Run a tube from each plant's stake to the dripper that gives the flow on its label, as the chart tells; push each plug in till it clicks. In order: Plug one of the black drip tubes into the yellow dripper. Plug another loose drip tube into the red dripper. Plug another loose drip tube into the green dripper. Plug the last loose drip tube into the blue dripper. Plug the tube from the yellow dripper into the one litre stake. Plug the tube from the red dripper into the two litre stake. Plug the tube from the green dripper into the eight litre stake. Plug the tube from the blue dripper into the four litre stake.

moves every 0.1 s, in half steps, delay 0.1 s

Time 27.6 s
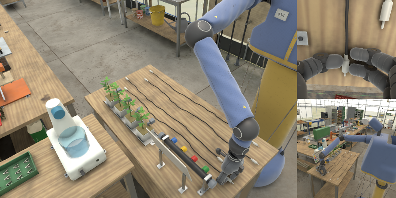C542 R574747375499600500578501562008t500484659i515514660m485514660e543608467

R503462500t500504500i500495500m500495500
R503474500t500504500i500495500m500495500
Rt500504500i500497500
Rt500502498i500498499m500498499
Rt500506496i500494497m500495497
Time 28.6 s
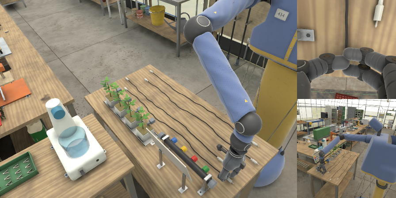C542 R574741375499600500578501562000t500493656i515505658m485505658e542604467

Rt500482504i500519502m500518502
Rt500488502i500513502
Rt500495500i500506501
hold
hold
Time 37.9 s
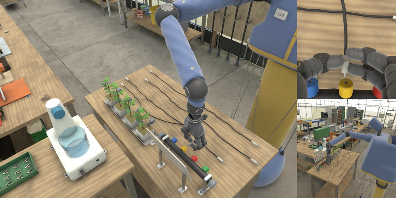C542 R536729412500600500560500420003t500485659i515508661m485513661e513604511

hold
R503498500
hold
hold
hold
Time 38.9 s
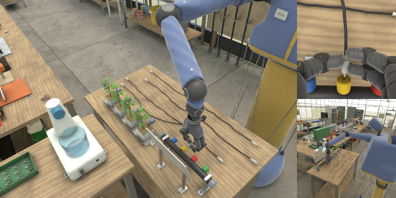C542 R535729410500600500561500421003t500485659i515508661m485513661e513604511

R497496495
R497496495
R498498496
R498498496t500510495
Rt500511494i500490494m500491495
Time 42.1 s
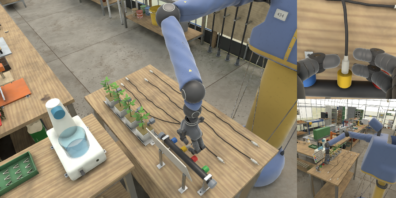C542 R532729408500600500561500420025t500475659i515522660m485523660e514604509

R504494501t500499500i500502500m500502500
R510474506500498500500t500493500i500508500m500508500
R518454510500492500500m500507500
R524448516500482500500
R531454519500470500500t500498500
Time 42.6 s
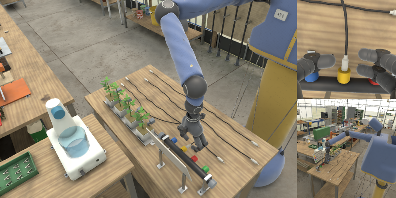C542 R534723410500600500564500423037t500469659i515529660m485529660e513601511

R534462522500464500500
R535472523500462500500e505428494
R537480519500462500500
R539482513500462500500
R542494510503462500500
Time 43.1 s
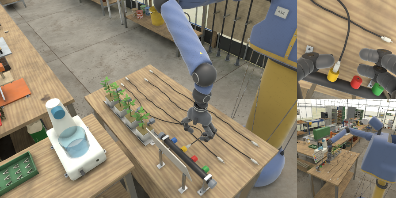C542 R544716416500600499587500451040t500468659i515530660m485530660e512586512

R537488498501462499500
R539492489501462499500
R539494486500462500500
R537496482500460500500e518490468
R534496480500462500500e519490466
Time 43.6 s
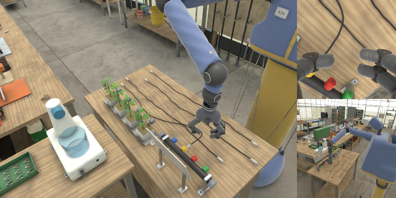C542 R552714414500600500598500481040t500468659i515530660m485530660e514584508

R534498477500462500500e519492466
R533498475500462500500e515494471
R533508478500462500500e513518474
R530512478499462501500
R530520478499462501500
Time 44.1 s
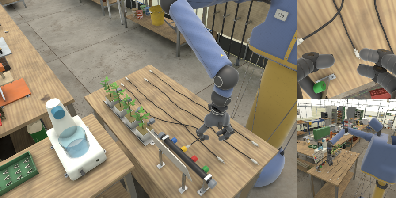C542 R560715408500600500599500517040t500468659i515530660m485530660e519582499

R528522477500462500500
R527530481500462500500
R527536481500462500500
R523538483499464501500
R520542486499468501500
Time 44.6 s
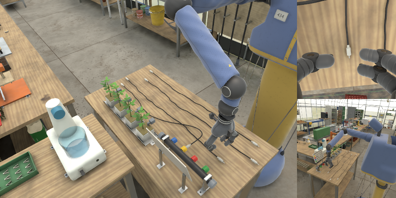C542 R567725402500600500585500553040t500468659i515530660m485530660e525587489

R518542489500480500500
R515538489500492500500
R508524494e506516487
R504508498
hold
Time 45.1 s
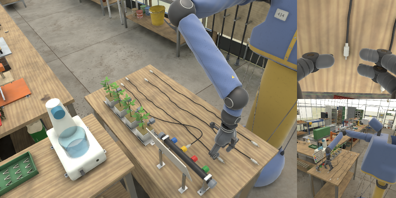C542 R570732400500600500580500561040t500468659i515530660m485530660e527590485

hold
R501514501t500506500i500496500m500496500
R502534504i500495500m500495500
R503548505500498500500t500505500i500495500m500495500
R502550504t500503500i500495500m500495500
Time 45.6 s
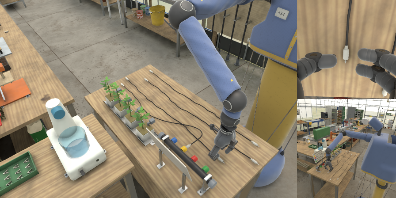C542 R570739401500600500579500561030t500474659i515526660m485526660e527596484

R502548504i500495500m500495500
R501538501t500502500
R504528501t500499500i500500501m500499500
R503518500t500502498i500498499m500498499
R501508499t500502500i500499500m500499500
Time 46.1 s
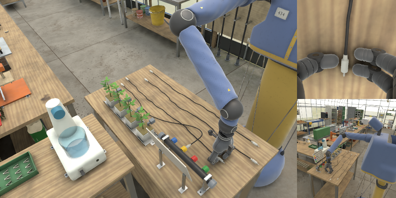C542 R570749401500600500579500561024t500475658i515522660m485521660e528603484

Rt500503499i500497499m500497499
Rt500507497i500493498m500494498
R501502501t500511495i500490496m500490496
R501500501
R503490500t500507498i500494498m500493498
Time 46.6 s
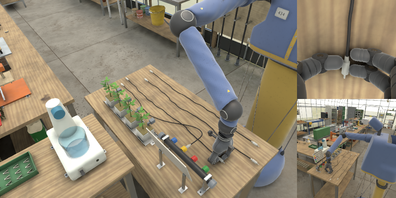C542 R570750402500600500579500561006t500485654i515513657m485514657e528603484

R504480498t500506499i500495499m500494499e500484500
R503474500t500506498i500494499m500493499
R503470500t500507497i500493498m500492498
R503466500t500508497i500492498m500491497
R504464498t500509496
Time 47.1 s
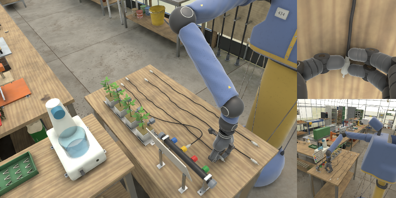C542 R570744402500600500579500561004t500486656i515511658m485513659e528599484

R503476500i500492497m500491496
R503490500t500510495i500492496m500490496
hold
Ri500492496
Rt500511495m500489495
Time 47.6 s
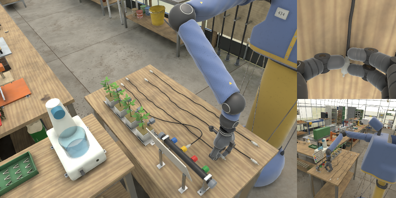C542 R570741401500600500579500561003t500486657i515511659m485512660e527596485

R503496500500502500500
R501486501500508500500t500511494i500491495
R499476501499516501500
R497470500499526501500
R499468501500532500500
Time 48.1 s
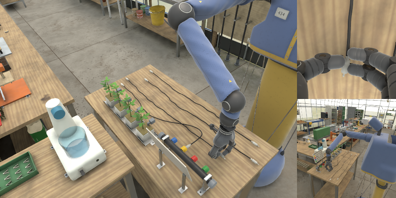C542 R569737402499600499586501552002t500486658i515511660m485512660e526595487

R497470500500536500500
R497474500500538500500e494498510
R496474502500538500500
R493474505499538501500
R492478503499538501500
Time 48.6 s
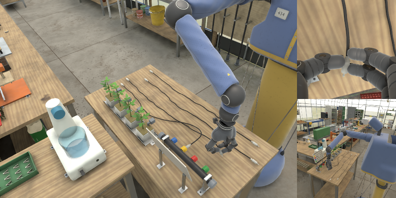C542 R567730402499600499598501520002t500486658i515511660m485512660e523594491

R489480503500538500500
R488482505500538500500
R485484505500538500500
R483490507499538501500e491506513
R482494505499538501500
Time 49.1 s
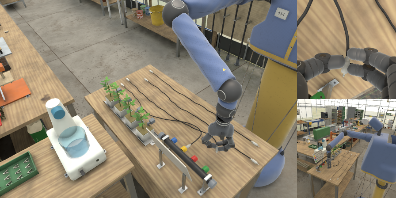C542 R563726404498600498599501485002t500486658i515510660m485512660e521596495

R482494502499538501500
R480498501500538500500
R479500500500538500500
R477502499499538501500
R478502494497538500500
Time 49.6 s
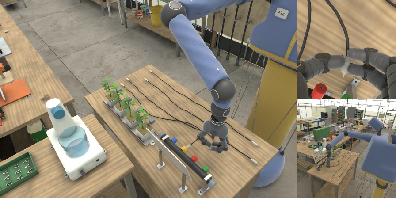C542 R557726404497600498588501452002t500486658i515510660m485512660e519599499

R477502490497538500500e498512506
R475504489499534501500
R478504486499530501500
R476508482500520500500
R475508480
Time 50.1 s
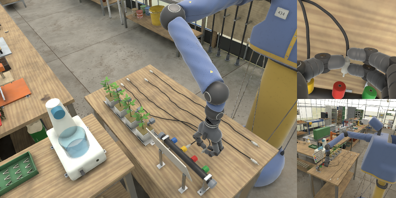C542 R551728401497600497571501430002t500486658i515510660m485512660e518602499

R484504485499502501500
R496500496
hold
hold
hold
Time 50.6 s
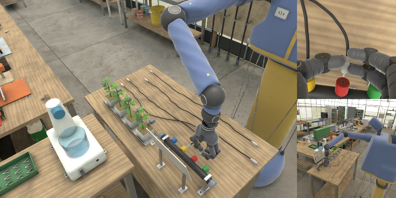C542 R547729399496600497570500428002t500486658i515510660m485512660e519603499

hold
R498498493501498499500
R495498490
R494496489
R494496492
R493496493
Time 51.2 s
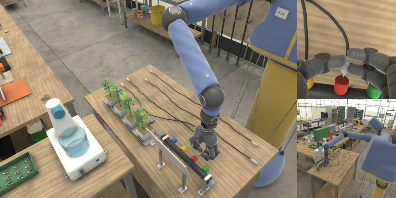C542 R546729397497600498570500429002t500486658i515510660m485512660e520603497

R494498495
R497498495
R498498496
hold
hold
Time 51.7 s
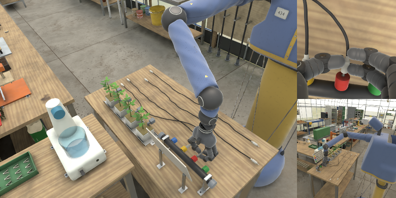C542 R544729396497600498570500429002t500486658i515510660m485512660e520603497

R498496496t500514492i500489494m500487493
R496496496t500520487i500484490m500482490
R493496493t500520486i500483490m500481489
R491496489t500521486
R488496487m500480489
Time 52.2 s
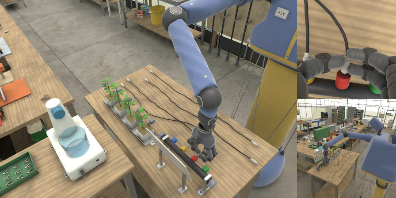C542 R543729396497600498570500429001t500487658i515509660m485512660e520603496

R484494485
R482494484t500521485i500483489
R486496485
R485496484
R486496485
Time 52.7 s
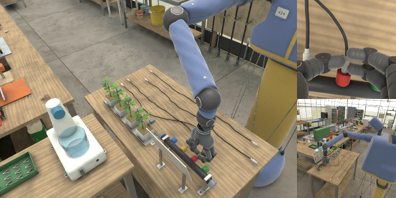C542 R542729395497600498571500429001t500487659i515509660m485512661e521604496

R492496491
R497496495
R501498499
R507498501
hold
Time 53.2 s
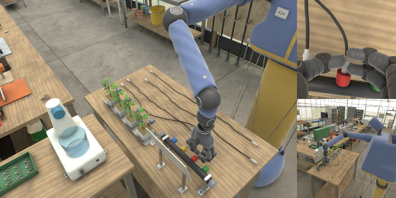C542 R542729395497600497570500429001t500487659i515509660m485512661e520604496

hold
Rt500521485
Rt500515490i500489493m500486492
Rt500502497i500501498m500499497
Rt500493500i500510500m500507499
Rt500491501i500510500m500509500
Rt500492501i500509501m500508501
